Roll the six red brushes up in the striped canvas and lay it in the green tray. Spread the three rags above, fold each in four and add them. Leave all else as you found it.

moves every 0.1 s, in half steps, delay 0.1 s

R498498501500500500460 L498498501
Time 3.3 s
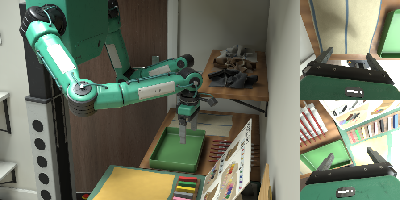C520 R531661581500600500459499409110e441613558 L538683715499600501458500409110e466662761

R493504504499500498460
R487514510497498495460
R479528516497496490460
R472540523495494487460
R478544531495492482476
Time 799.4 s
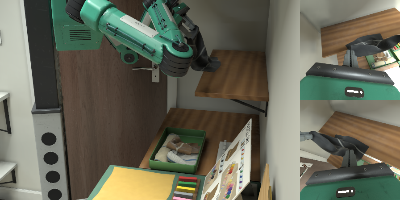C520 R539588671568568528538500407002e517585572 L549589718568565466440522423002e470628770

hold
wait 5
Le500508479
Le498518448
L497498499e496522429
Le497520421
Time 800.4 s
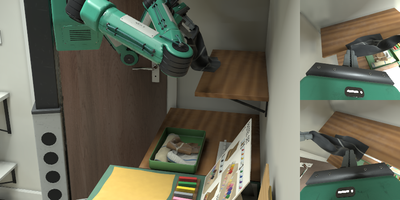C520 R539588671568568528538500407002e517585572 L549589718568565466440522423002e470631761

Le496516420
Le496512420
Le497506437
hold
hold
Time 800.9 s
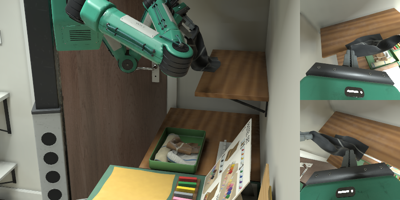C520 R539588671568568528538500407002e517585572 L549589718568565466440522423002e469634745

hold
L498498504
hold
hold
R496506505500502500500 L496506505499498498500
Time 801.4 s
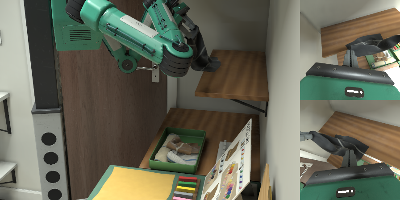C520 R539588671568568528538500407002e517585572 L549589718568565466440522423002e469634745

R494514510 L495514512499496498500
R492524518501502497500 L494524522500494496500
R492530523501504495500 L493530527499492494500
R491536524501504495500 L494534529499492494500
R491534524501504495500e498520517 L493532527500492493500
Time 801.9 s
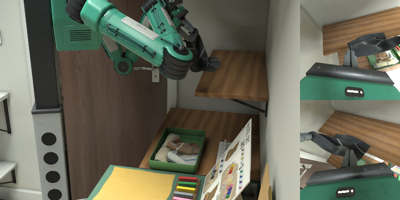C520 R538593675570566527536500407002e516590576 L549595723571563469445523420002e459638747

R491534521 L493534527500490493500
R493534520502502496500 L493536527500490493500
R491536521502502496500 L493536525499492494500e449518499
R491536521501504495500 L494536522499492494500
R492536518 L494536522499492494500
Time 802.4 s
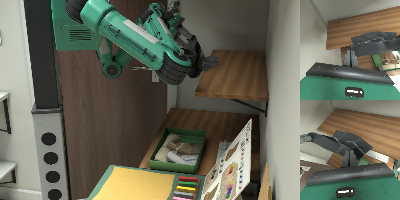C520 R536603680573563526533501406002e515597581 L547604729577559474452526416002e444643748

R491538517501502497500 L493538520500494496500
R492538514501502495500 L492538518498496497500
R494540513501504495500e491518508 L493538516498496497500
R492540514 L495538515498496497500
R492540514501502497500 L495540515498496497500
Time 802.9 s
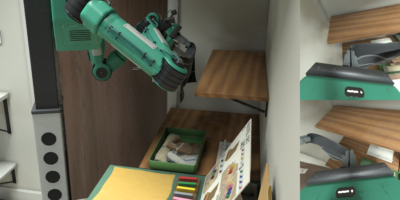C520 R535614684576560524530500405002e512602584 L546615734580555477457527414002e431645749

R492540514501502495500 L493540516498496497500
R491540512501502495500 L493540516498496497500e457502493
R493538511501502497500 L493538516500496496500e458502492
R493538511501502497500 L495538515500496496500
R494532510501502497500 L495532512498496497500
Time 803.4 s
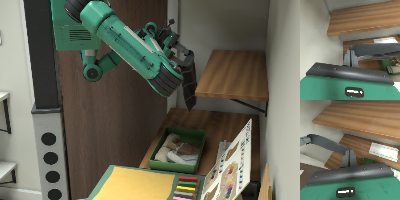C520 R533624688578558524529500404002e508608586 L545626738583552480461527412002e420646748

R493522508501502497500 L495522507
R496510505 L496510505
L497502502
hold
hold
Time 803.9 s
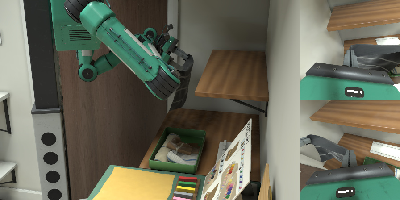C520 R532629690579556523528500404002e507610587 L544630740584551480463526411002e417646749

hold
hold
L499498498
L498498497
hold
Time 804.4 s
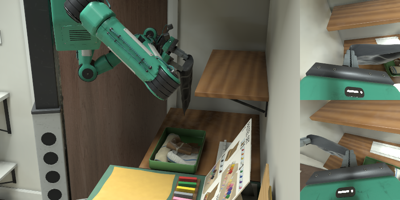C520 R532629690579556523528500404002e507610587 L544630740584551480463526411002e417646748

hold
hold
hold
hold
hold
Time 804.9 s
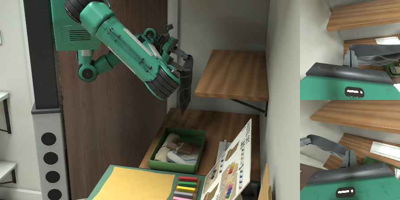C520 R532629690579556523528500404002e507610587 L544630739584551480463526411002e417646748

hold
hold
hold
hold
hold
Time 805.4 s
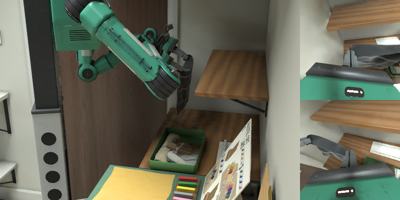C520 R532629690579556523528500404002e507610587 L544630739584551480463526411002e417646748

hold
hold
hold
hold
hold
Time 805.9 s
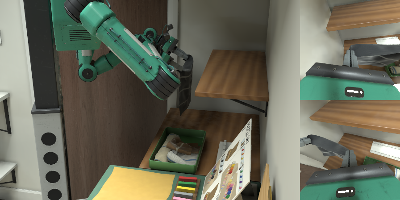C520 R532629690579556523528500404002e507610587 L544630739584551480463526411002e417646748

hold
hold
hold
hold
hold
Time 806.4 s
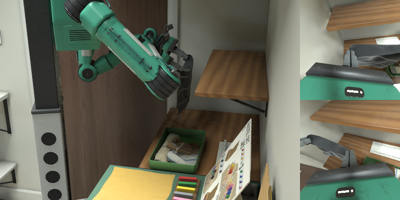C520 R532629690579556523528500404002e507610587 L544630739584551480463526411002e417646748

hold
hold
hold
hold
hold
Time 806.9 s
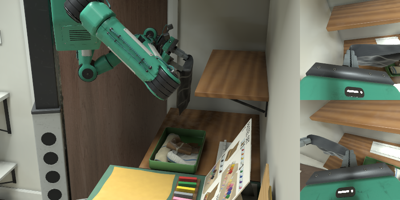C520 R532629690579556523528500404002e507610587 L544630739584551480463526411002e417646748

hold
hold
hold
hold
hold
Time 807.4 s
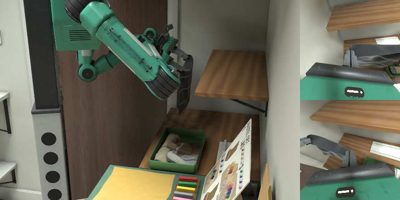C520 R532629690579556523528500404002e507610587 L544630739584551480463526411002e417646748

hold
hold
hold
hold
hold
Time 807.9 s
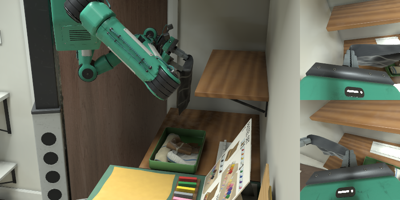C520 R532629690579556523528500404002e507610587 L544630739584551480463526411002e417646748

hold
R503502498501502497500 L504502500499500498500
R511506496502504492500 L511510499498500497500
R518512495502506487500e498500497 L519516496499500494500
R521514493501508486500e499502498 L524520493499502494500
R524516493503508485500e497504499 L527522491499502494500
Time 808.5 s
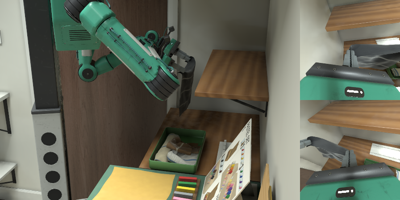C520 R536631689584550520524499403002e506611587 L548633739585548479463527411002e417646748

R524518493503508485500 L528524493496502493500
R526516492503510485500 L528522493496502493500
R524514493503510485500 L527522494499502494500
R524514493504508484500 L527522494499502494500
R524514493503508485500 L527522494496502493500
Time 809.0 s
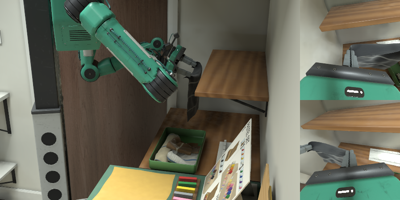C520 R543636687592537515516500401002e504613587 L556640737587543476463527411002e420646749

R525514491503508485500 L528522493496502493500
R526512492503508485500 L528520493499500494500
R529512490502508487500e503500505 L530520492500500496500
R532512491501508490500e506496506 L531518489
R533510490500506493500e505496504 L532516491499500498500e530498492
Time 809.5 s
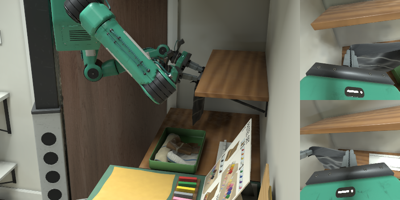C520 R551640685596525508509500400002e504614588 L565646735589539475463527411002e425646750

R532510491500506493500e505498504 L532516491e530498492
R532508488500506493500 L532516491499500498500e532498496
R533508490500506493500 L532514491e533498497
R533508490499506494500 L532514491e533496497
R532508491499506494500 L532514491499500498500e533496497
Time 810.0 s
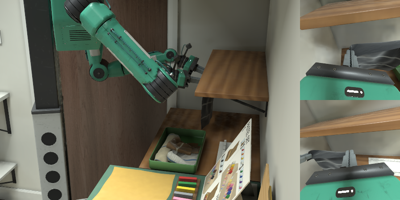C520 R561643682598519503503500400002e505614590 L574651733589538474463526411002e433645748

R533508490500506493500 L532514491e533494497
R533508490500506493500 L532514491e536494498
R533506490500506493500 L533514493499502498500e536494498
R531508489500506493500 L530514492e534494499
R526506492 L525512495
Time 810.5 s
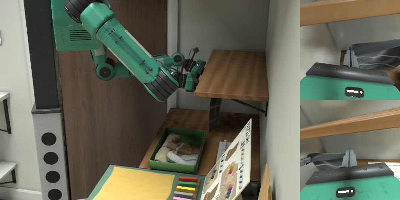C520 R570645680599513498498500400002e506614592 L583655731589536473463526411002e441644748

R518504495500504496500 L519508496
R509500495
L500498500
hold
hold
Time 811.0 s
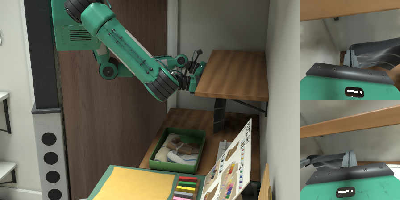C520 R573646679599511497496500400002e506614593 L585656730589536473462526411002e444643748

hold
hold
hold
hold
hold
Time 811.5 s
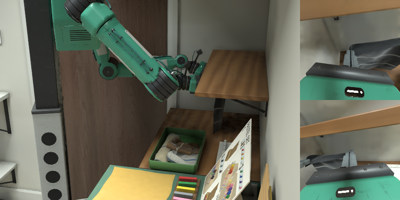C520 R573646679599511497496500400002e506614593 L585657730589536473462526411002e444643748

hold
hold
hold
hold
hold
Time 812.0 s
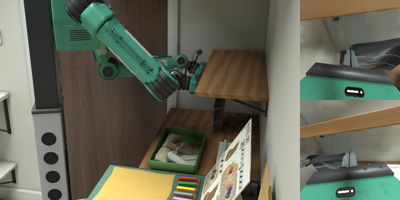C520 R573646679599511497497500400002e506614593 L585657730589536473462526411002e444643748

hold
R493506500501498502500 L494506501503498501500
R488516502500498504500 L490514503502498503500
R483526503500498509500 L484524504503498505500
R478532506500496512500 L480530505504498507500
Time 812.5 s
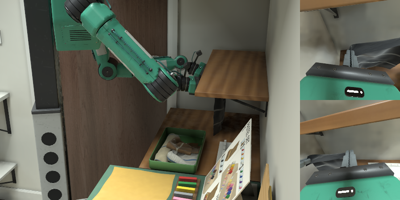C520 R571649680599514498498500400002e505615593 L584660730589539474463526411002e442644747

R474534508500494512500 L475534505503496510500
R472534507499494514500 L472532507504496511500
R470532508499492519500e498498492 L472530507505498513500
R468530509499490522500 L472528507506500515500
R468530509498488524500 L470528508504500516500
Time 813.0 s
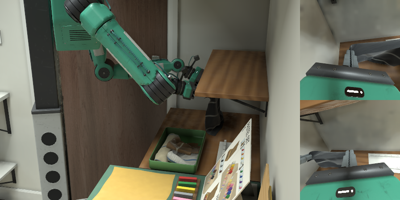C520 R564658682596529505505500400002e503616591 L577668732584549478461526411002e438644745

R466532508498490524500 L468526509504498516500
R466530508499490522500 L468526509504498516500
R466530508499490519500 L469526506504498516500
R468530509498490520500e503496494 L469526506504498516500
R468530509499490522500e504494495 L469526506506500515500
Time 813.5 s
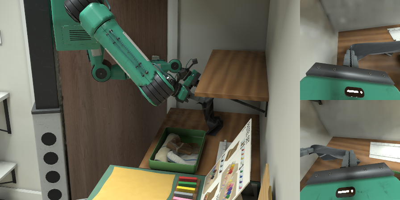C520 R556667684587547512514500401002e502616588 L569676734576562481459523412002e434645744

R469528511498490520500e503496498 L470526508505500513500
R467530510497492518500 L470524508503500514500
R467530510495492519500 L470524508503500514500
R466530508495492519500 L470524508505500513500
R467530510497492518500 L469524506505500513500
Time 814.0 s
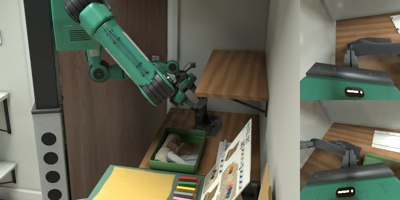C520 R548675686576563517522499402002e501616588 L561683736568571483456522413002e431645744

R467532510497492518500 L469522506505502513500e494502497
R468532509497492518500 L470522508503502514500
R468530509496492516500e507496508 L470522508503500514500
R467530507495492519500 L470524508503500514500
R467530507495492519500 L470524508505500513500
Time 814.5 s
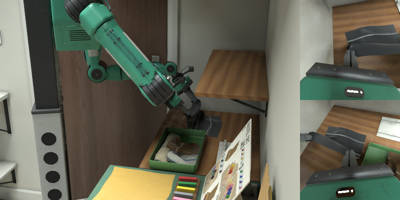C520 R539684689564575519529500404002e502616589 L554689738558580486453519414002e429646744

R466530508496492516500 L470522508505502513500
R466528508496492516500 L469522506503502514500
R467528510495492515500 L469522506503502514500
R468528509495490515500 L469524506505502513500
R467528510495490515500 L469524506505502513500
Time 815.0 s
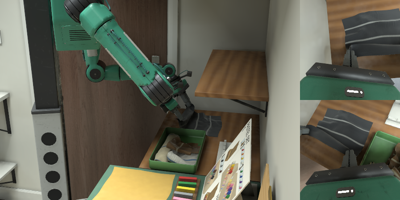C520 R531692691551584520536500407002e501618592 L546696740548587488449516416002e427646746

R467528507495490515500e509500516 L467522507504502516500
R466528508493490516500e510498517 L467522507505504518500
R466528508493490516500e508500518 L467522507505504518500
R465526511495492515500 L470522508507504517500
R467526507496494509500 L470522508507502517500
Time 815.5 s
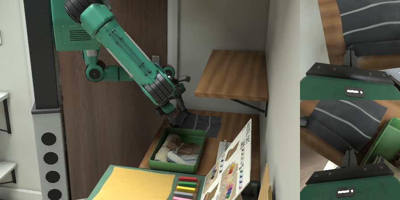C520 R523700693537591519544500410002e503618596 L538702742534594492444513418002e427646747

R473520506497494506500 L473516506506502515500
R480514505497496506500 L480510502504502511500
R489506501 L489504501503502505500
hold
hold
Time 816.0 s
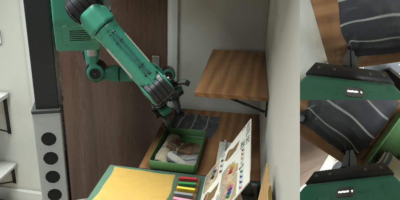C520 R518704694533593518547500412002e502620598 L534705743526596495442511419002e427646748

hold
hold
hold
hold
hold
R499498498
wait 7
R498502501500498500500 L495500503498502501500
R497504502 L490502506
R498504504500498500500 L485502506498504501500
R496502505 L485500506498504501500
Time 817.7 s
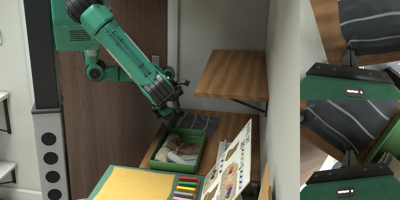C520 R518704695533593518547500412002e502620598 L533705743525596493441510420002e426646749

R495502503500498500500 L486500508498504504500
R497502502 L488502507
R498502501 L493500504498502501500
hold
hold
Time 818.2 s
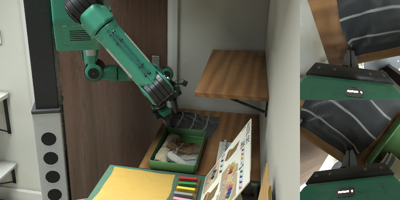C520 R518705695532593518548500412002e502620599 L530706745524597491439507421002e425646751

hold
R497498499500500500538 L499498498500500500534
hold
hold
hold
hold
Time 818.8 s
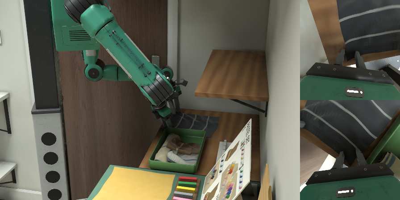C520 R518705695532593518548500412040e502620599 L530706745523597491439507421036e425646751

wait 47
R499492498 L497492499
R499484498 L497484499499502498500
R499476498 L499476498
R499470498 L501472497499502498500
R504468495501500497500e514484492 L504468495498504497500
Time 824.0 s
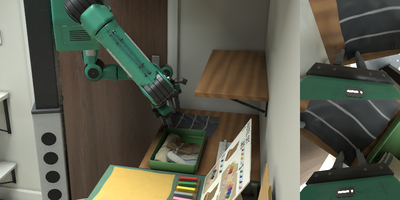C520 R518702695532593518548501412040e502619597 L530702744524597490438507422036e425646752

R507468496501498497500 L506468494495508496500
R509470495501498497500 L508468491495510496500
R510470497501498497500 L510470490495510496500e511498503
R513470495 L510472490494512497500e513498502
R513470495501498497500 L510472490493512495500
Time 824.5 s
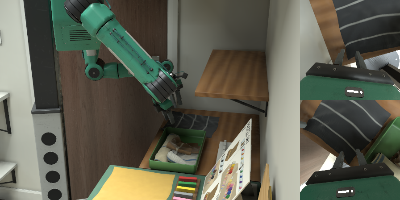C520 R521694694534592519549500413040e506615595 L533695742526595484433507426036e426645753

R509476495 L509476492495508496500
R505482497502500499500 L506482494498506497500
R502490499502500499500 L502490496
R499496498
hold
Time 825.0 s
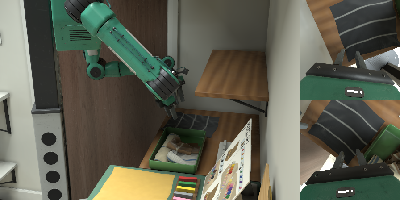C520 R523689694535591521550500413040e507613593 L535690741528594480429506430036e427645754

hold
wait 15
R496504500 L496504500501500502500
R492512502 L493512500503502505500
R489520504498500501500 L490520499505502509500
R488524507499502503500 L488528500507504512500
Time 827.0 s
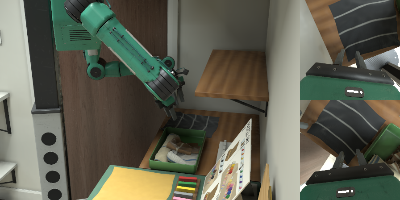C520 R522691694535591520550500413040e506615594 L534692741525595481428505431036e428645754

R486528508499502503500 L487530498508504514500
R487528505 L487530501508504514500
R485528506498500501500 L487530498509502511500
R487528505499502503500e496508516 L488528500509502511500
R489524504 L490524499505502509500
